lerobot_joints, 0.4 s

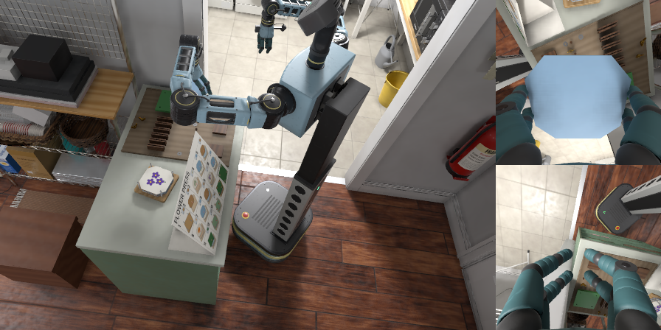R joints 76 64 -69 118 -92 101 97, 420 -253 1147, 0 0 -100, -71 70 0, 16, tips 19 -16 131, 19 16 131, -19 16 131, -19 -16 131. L joints 97 50 -93 105 -85 91 65, 468 192 1153, 0 0 -100, 98 18 0, 112, tips 19 72 126, 19 -74 126, -19 -74 126, -19 73 126. Torso joints 850. Base. Camera -281 924 2142, 28 -49 -83, -79 -61 9
{"right_j1.pos": 76.0, "right_j2.pos": 63.8, "right_j3.pos": -68.7, "right_j4.pos": 117.8, "right_j5.pos": -91.6, "right_j6.pos": 100.6, "right_j7.pos": 97.4, "right_grip.pos": 14, "right_thumb_x.pos": 18.5, "right_thumb_y.pos": -15.8, "right_thumb_z.pos": 131.2, "right_index_x.pos": 18.6, "right_index_y.pos": 16.3, "right_index_z.pos": 131.2, "right_middle_x.pos": -18.6, "right_middle_y.pos": 16.5, "right_middle_z.pos": 131.0, "right_ring_x.pos": -18.6, "right_ring_y.pos": -16.0, "right_ring_z.pos": 130.8, "left_j1.pos": 97.4, "left_j2.pos": 49.7, "left_j3.pos": -92.7, "left_j4.pos": 104.5, "left_j5.pos": -84.5, "left_j6.pos": 91.4, "left_j7.pos": 65.1, "left_grip.pos": 100, "left_thumb_x.pos": 18.6, "left_thumb_y.pos": 72.3, "left_thumb_z.pos": 126.4, "left_index_x.pos": 18.6, "left_index_y.pos": -74.0, "left_index_z.pos": 125.6, "left_middle_x.pos": -18.6, "left_middle_y.pos": -73.8, "left_middle_z.pos": 125.8, "left_ring_x.pos": -18.6, "left_ring_y.pos": 72.8, "left_ring_z.pos": 126.1, "t1.pos": 850.4, "forward.pos": 0.0, "left.pos": 0.0, "turn_left.pos": 0.0}

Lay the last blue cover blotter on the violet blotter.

{"right_j1.pos": 76.0, "right_j2.pos": 63.7, "right_j3.pos": -68.7, "right_j4.pos": 117.8, "right_j5.pos": -91.6, "right_j6.pos": 100.7, "right_j7.pos": 97.5, "right_grip.pos": 14, "right_thumb_x.pos": 18.5, "right_thumb_y.pos": -16.5, "right_thumb_z.pos": 131.3, "right_index_x.pos": 18.6, "right_index_y.pos": 16.1, "right_index_z.pos": 131.1, "right_middle_x.pos": -18.6, "right_middle_y.pos": 16.9, "right_middle_z.pos": 131.1, "right_ring_x.pos": -18.6, "right_ring_y.pos": -16.0, "right_ring_z.pos": 130.7, "left_j1.pos": 97.4, "left_j2.pos": 49.8, "left_j3.pos": -92.7, "left_j4.pos": 104.6, "left_j5.pos": -84.5, "left_j6.pos": 91.4, "left_j7.pos": 65.1, "left_grip.pos": 100, "left_thumb_x.pos": 18.6, "left_thumb_y.pos": 69.1, "left_thumb_z.pos": 127.7, "left_index_x.pos": 18.6, "left_index_y.pos": -69.3, "left_index_z.pos": 127.7, "left_middle_x.pos": -18.6, "left_middle_y.pos": -69.4, "left_middle_z.pos": 128.1, "left_ring_x.pos": -18.6, "left_ring_y.pos": 68.5, "left_ring_z.pos": 128.0, "t1.pos": 850.4, "forward.pos": -0.2, "left.pos": -3.7, "turn_left.pos": -2.9}
